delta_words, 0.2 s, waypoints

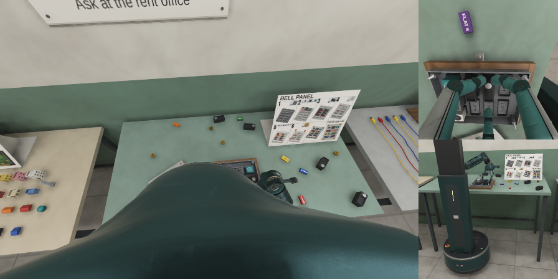R 251 735 137, 1 100 3, -42 3 -91, 56, tips 0 -14 153, 13 7 152, -69 40 153. Base. Head -7 62. Camera 1664, 0 88 47, 100 0 0

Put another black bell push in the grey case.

R right 90 up 20 away 10 tipaway 0 open 1t500498500i500500500m500500500 B501500500
